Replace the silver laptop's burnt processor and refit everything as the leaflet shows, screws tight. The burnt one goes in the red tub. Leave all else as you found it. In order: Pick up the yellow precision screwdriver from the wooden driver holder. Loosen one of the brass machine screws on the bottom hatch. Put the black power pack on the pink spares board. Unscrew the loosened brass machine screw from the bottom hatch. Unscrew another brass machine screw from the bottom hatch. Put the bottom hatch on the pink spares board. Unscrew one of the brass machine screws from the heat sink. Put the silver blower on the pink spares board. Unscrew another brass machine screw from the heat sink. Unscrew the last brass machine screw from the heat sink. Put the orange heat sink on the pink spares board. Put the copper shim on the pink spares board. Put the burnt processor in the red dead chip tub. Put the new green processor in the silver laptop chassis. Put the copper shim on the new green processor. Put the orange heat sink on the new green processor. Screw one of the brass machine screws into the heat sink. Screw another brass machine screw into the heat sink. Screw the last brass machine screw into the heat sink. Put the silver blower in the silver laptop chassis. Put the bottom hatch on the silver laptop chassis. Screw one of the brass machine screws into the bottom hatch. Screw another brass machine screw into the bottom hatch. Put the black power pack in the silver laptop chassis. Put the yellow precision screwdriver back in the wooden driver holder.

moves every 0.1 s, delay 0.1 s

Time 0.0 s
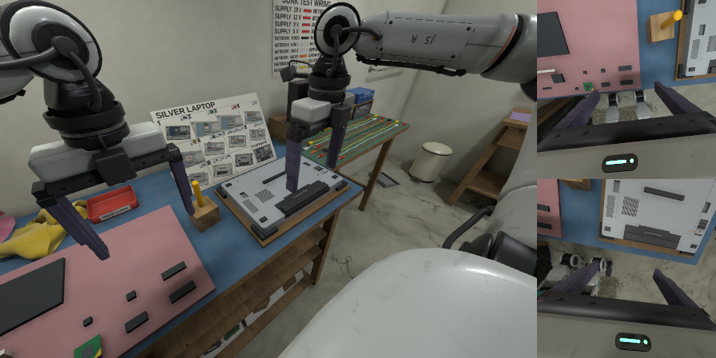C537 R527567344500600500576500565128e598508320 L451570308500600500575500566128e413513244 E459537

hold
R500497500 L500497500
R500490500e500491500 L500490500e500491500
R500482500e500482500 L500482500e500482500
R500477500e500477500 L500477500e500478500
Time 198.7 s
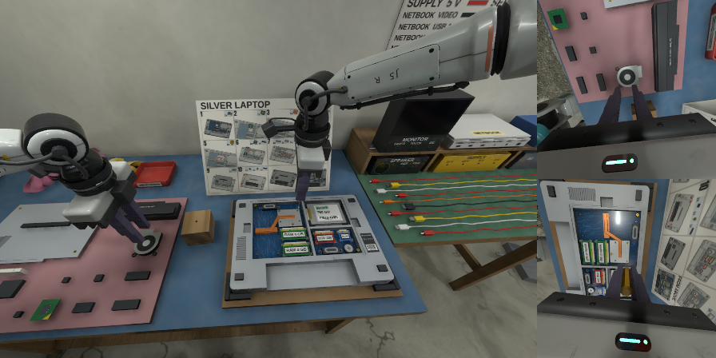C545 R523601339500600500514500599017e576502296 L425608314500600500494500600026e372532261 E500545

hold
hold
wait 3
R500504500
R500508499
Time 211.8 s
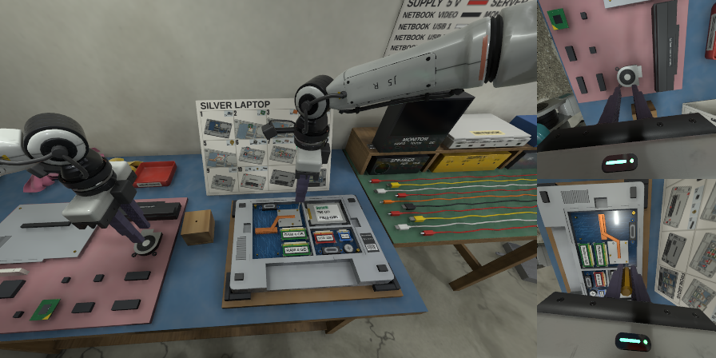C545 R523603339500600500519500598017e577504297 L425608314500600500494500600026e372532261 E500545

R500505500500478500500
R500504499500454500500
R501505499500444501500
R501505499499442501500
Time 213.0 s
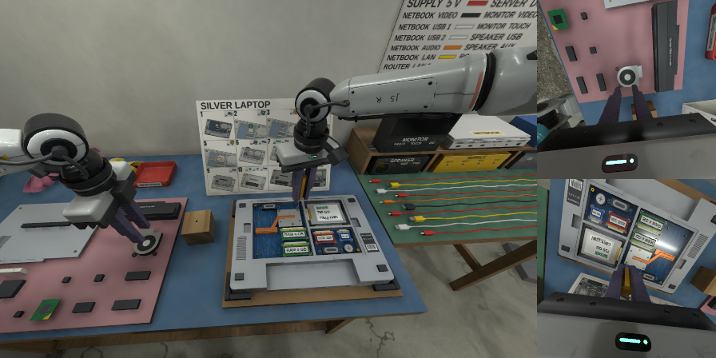C545 R523604339500600501404501472017e584516299 L425608314500600500494500600026e372532261 E500545

R502505500499442500500
R501505500499441500500
R501505500499441500500
R501505500499442500500
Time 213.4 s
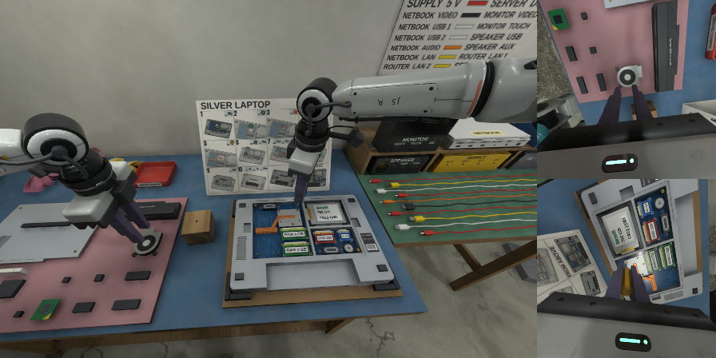C545 R524604339500600500469500405017e586519300 L425608314500600500494500600026e372532261 E500545

R501505500500442500500
R501505500500442500500e501506501
R501505500500441499500e500505501
R501505500500441499500e501507501
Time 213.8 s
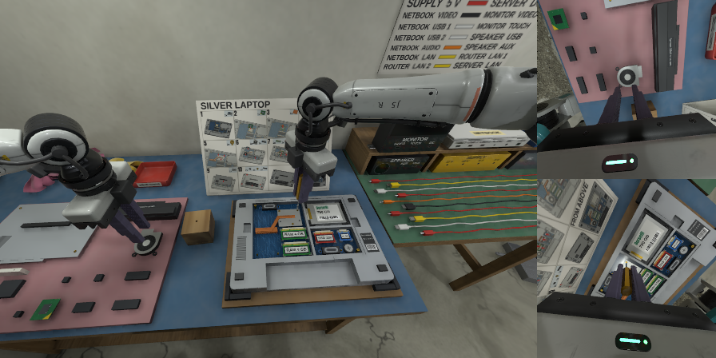C545 R524604339499600500553501415017e587522300 L425608314500600500494500600026e372532261 E500545

R501505500500442499500e501507501
R500505501499442500500e500507501
R500505501499441500500
R500505500500441500500
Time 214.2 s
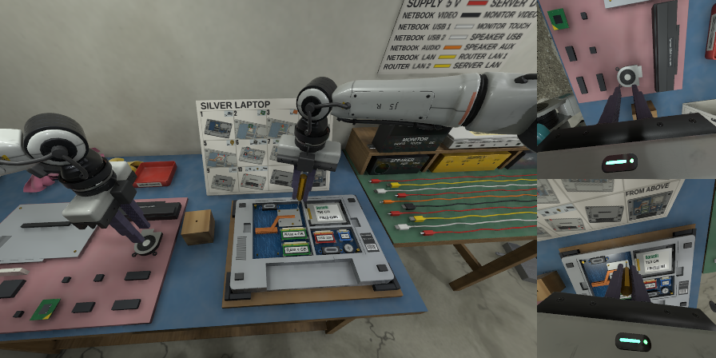C545 R524604339499600499599500485017e587524301 L425608314500600500494500600026e372532261 E500545

R500505500501442500500
R500505500500446500500
R500505500500466500500
R500505500500487500500
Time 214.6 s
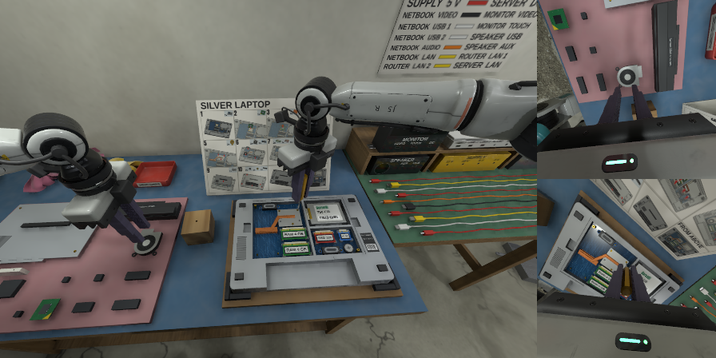C545 R523604339500600500580500561017e587527301 L425608314500600500495500600026e372532261 E500545

hold
hold
R501500500
R501495500500503500500
R501494500500524500500e500492499
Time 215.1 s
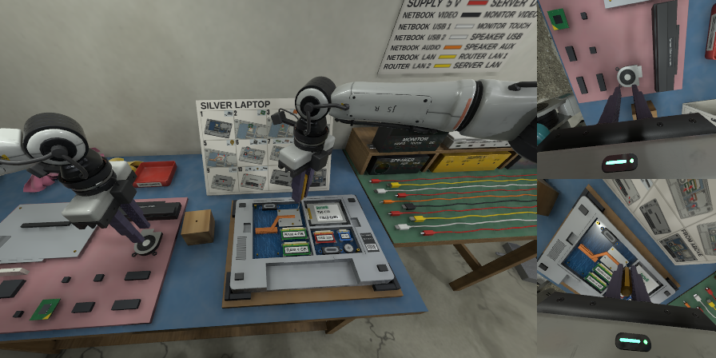C545 R523604339500600500576500564017e587527301 L425608314500600500494500600026e372532261 E500545

R500497500500546500500e499491499
R500499500500555500500
R500500500500557500500
R501500500500557500500
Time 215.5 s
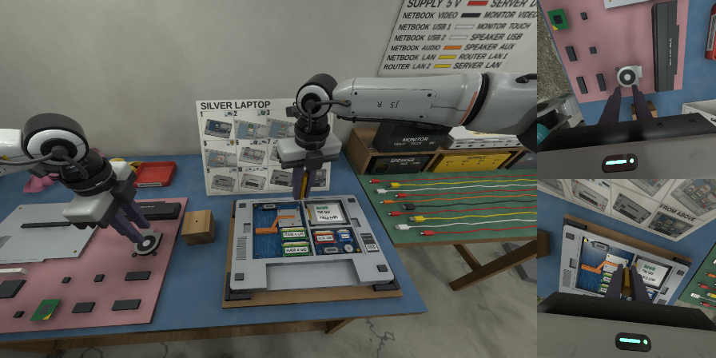C545 R524603339500600500599500513017e587524300 L425608314500600500494500600026e372532261 E500545

R501500500500557500500
R501500500500557500500e499493499
R500500500500557500500
R500500499500557500500
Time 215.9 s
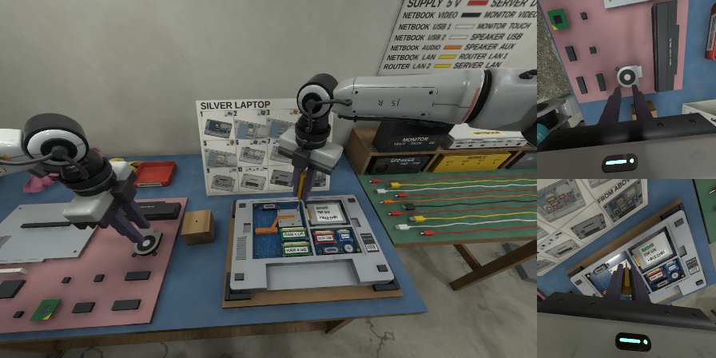C545 R524603339500600500574500433017e587522300 L425608314500600500494500600026e372532261 E500545

R500500499500557500500
R500500499501558500500e499491498
R500500499501558500500
R500499499500557500500
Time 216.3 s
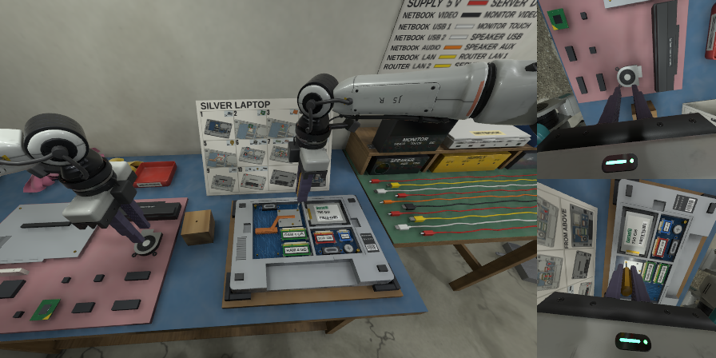C545 R524603339500600500497500400017e586519299 L425608314500600500495500600026e372532261 E500545

R500499500500557500500e496491499
R500500500500557500500
R499500500500557500500
R499500499500558500500
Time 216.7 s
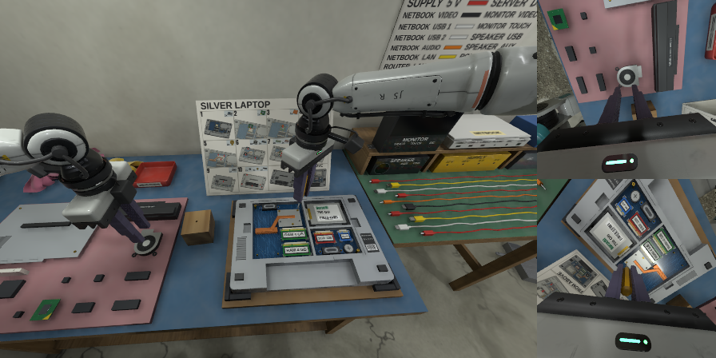C545 R524603339500600500422500438017e585516299 L425608314500600500494500600026e372532261 E500545

R500500500500558500500e495489498
R499500500500557500500
R499500500500557500500
R500500500500557500500
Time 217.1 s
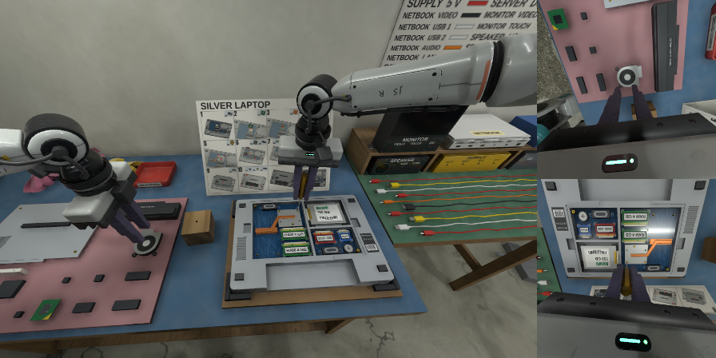C545 R524603338500600500402500520017e583512298 L425608314500600500494500600026e372532261 E500545

R500500500500557500500
R499499501500557499500e490488497
R500500501500558499500
R500501501500558500500
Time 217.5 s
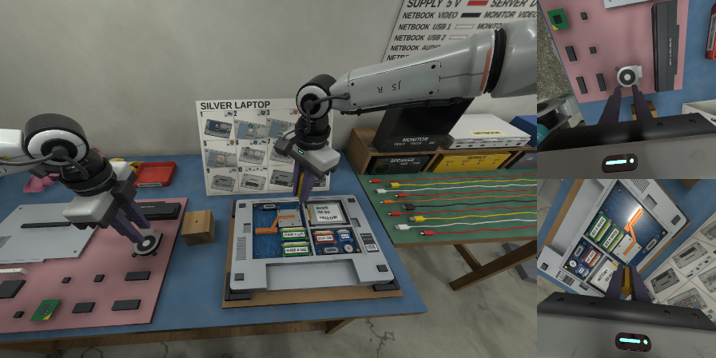C545 R523603339500600500451500587017e580508297 L425608314500600500494500600026e372532261 E500545

R500502500500553500500
R500504500500533500500
R499505500500508500500
R500505499500478500500
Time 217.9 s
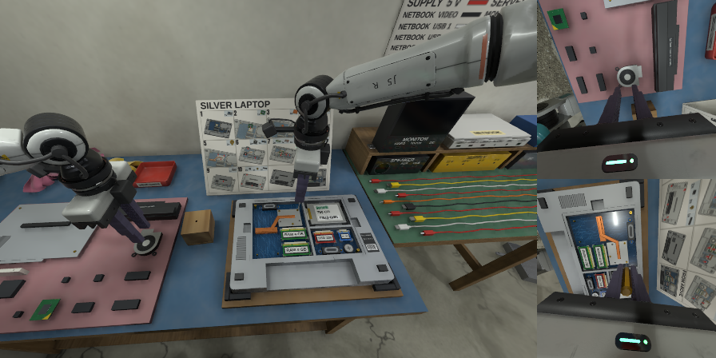C545 R523603339500600500518500598017e576504296 L425608314500600500495500600026e372532261 E500545

R500504499500454500500
R500505499499443501500
R500505499499442501500e508512503
R501505499499442501500
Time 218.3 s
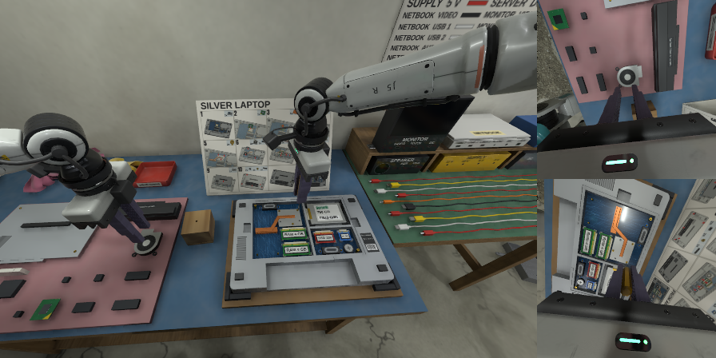C545 R523604339501600500467500594017e579508298 L425608314500600500495500600026e372532261 E500545

R500505499500441500500
R501505498500441500500
R501505499499441501500
R501505499498442501500
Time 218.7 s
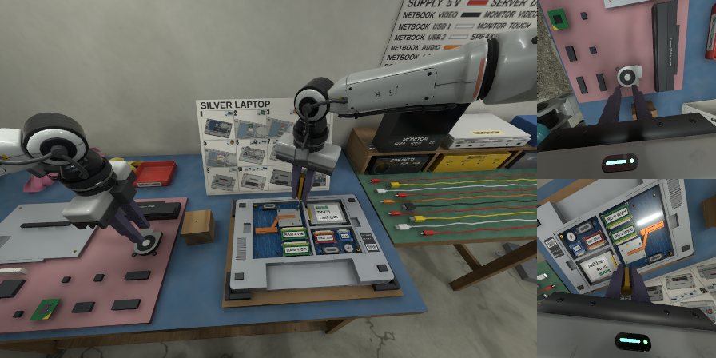C545 R523604339501600501411500546017e582511299 L425608314500600500494500600026e372532261 E500545

R501505499499442500500e505510502
R501505498499441500500e503508502
R501505499499441500500
R502505499499442500500
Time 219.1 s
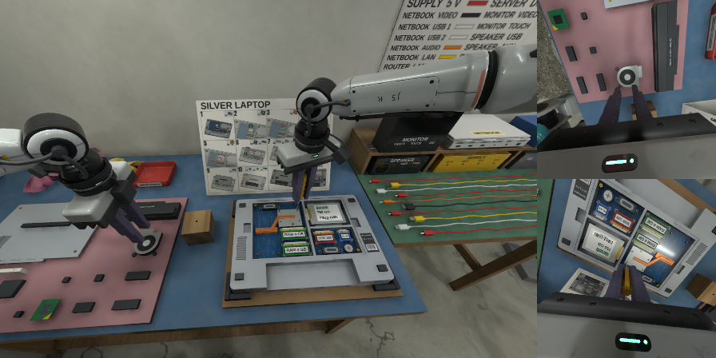C545 R524604339500600501412500452017e584515299 L425608314500600500494500600026e372532261 E500545

R502505499499442500500
R502505499499441499500
R502505499499441499500
R502505500499442499500e500508502
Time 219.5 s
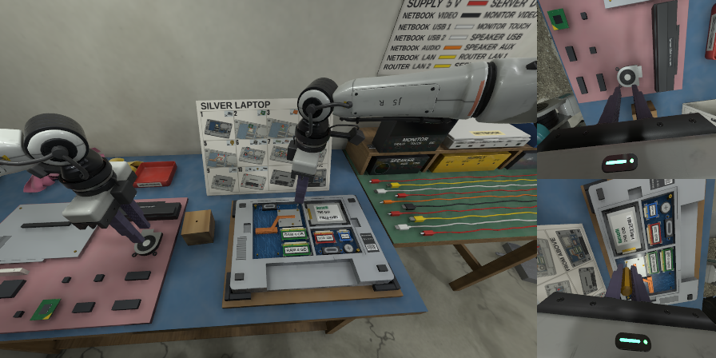C545 R524604339499600501480501402017e586520300 L425608314500600500494500600026e372532261 E500545

R502505500499442499500e500505501
R501505500499442499500
R501505500500442499500
R501505500500441499500
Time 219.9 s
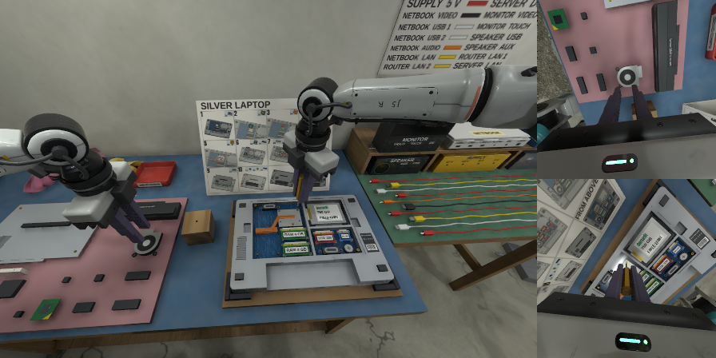C545 R524604339499600500562501421017e587522300 L425608314500600500494500600026e372532261 E500545

R501505500500441499500
R501505500500442499500
R501505500500442500500e500505501
R501505500500441500500e500504501
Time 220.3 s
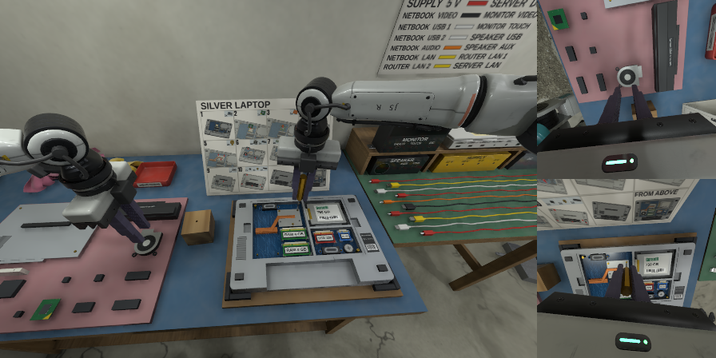C545 R523604339500600500600500496017e587525301 L425608314500600500494500600026e372532261 E500545

R501505500500445500500e500505501
R501505500500466499500
R501505500500488500500
R501505500500497500500
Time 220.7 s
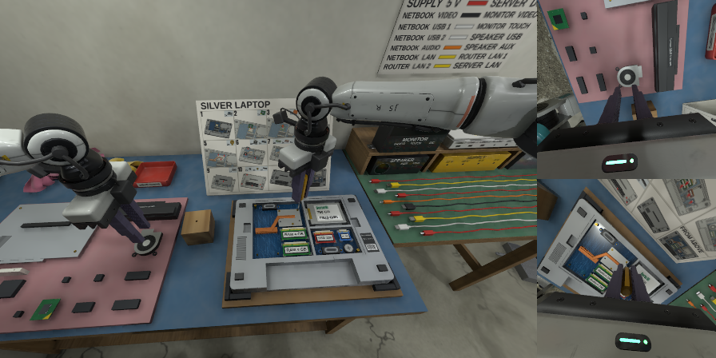C545 R523604339500600500578500563017e587526301 L425608314500600500494500600026e372532261 E500545

hold
hold
R501500500
R501495500500504500500
